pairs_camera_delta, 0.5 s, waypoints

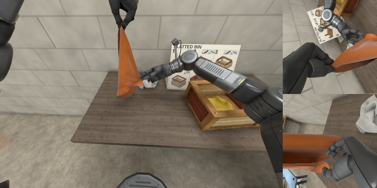R 14 -81 472, -81 52 -28, -41 -15 90, 34, tips 15 22 124, 23 71 126, 6 71 125, -10 40 66, -22 39 60. L -67 -237 324, -26 15 95, -97 -2 -26, 0, tips 15 -43 125, 24 -50 126, 4 -47 125, -10 -43 56, -22 -42 51. Base. Head 3 35. Camera 467, -1 -71 -71

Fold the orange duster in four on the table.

R: position x=-21 y=+13 z=-7 grip=+1 thumb thumb_x=+0 thumb_y=+0 thumb_z=+0 index index_x=+0 index_y=-1 index_z=+0 middle middle_x=+0 middle_y=+0 middle_z=+0 ring ring_x=+0 ring_y=+0 ring_z=+0 little little_x=+0 little_y=+0 little_z=-1 | L: position x=+0 y=+0 z=+0 rotation rx=+0.0 ry=+0.0 rz=-0.1 grip=+1 thumb thumb_x=+2 thumb_y=-23 thumb_z=-9 index index_x=-4 index_y=+13 index_z=-5 middle middle_x=+1 middle_y=+9 middle_z=-6 ring ring_x=+0 ring_y=+0 ring_z=+0 little little_x=+1 little_y=+1 little_z=+1 | base forward=+0 left=+0 turn_left=+0.0 | head pan=+0.1 tilt=+0.0
